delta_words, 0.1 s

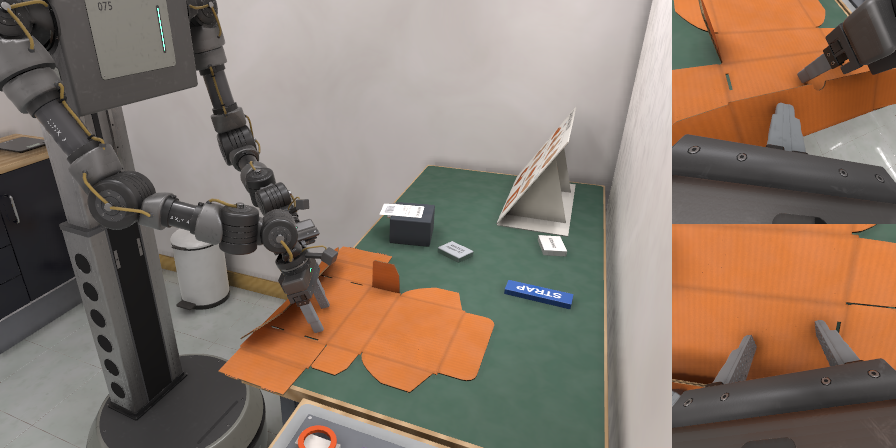R -50 639 893, 36 93 -5, -13 0 -99, 76. L -73 611 1028, 46 59 -67, -82 -1 -57, 0. Base. Camera 1476, -1 43 90, 100 3 0

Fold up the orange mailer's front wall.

R left 3 down 18 ccw 1 tipleft 1 open 1 L left 1 up 6 away 35 tipaway 3 ccw 4 tipleft 2 B500500500
